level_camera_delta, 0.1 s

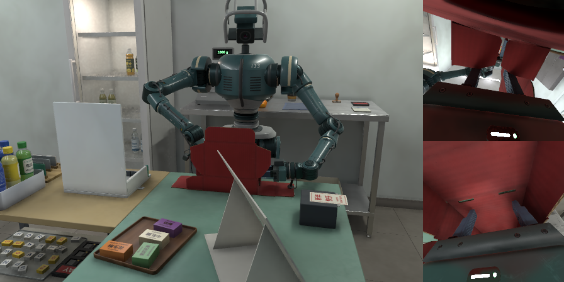R 14 541 1382, 41 91 -9, 20 0 98, 79. L 167 490 1342, -98 8 21, -21 1 -98, 47. Base. Camera 559, 0 26 96, 100 1 0

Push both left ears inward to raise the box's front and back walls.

R500517503502500501501 L497512501496500499496 B500500500
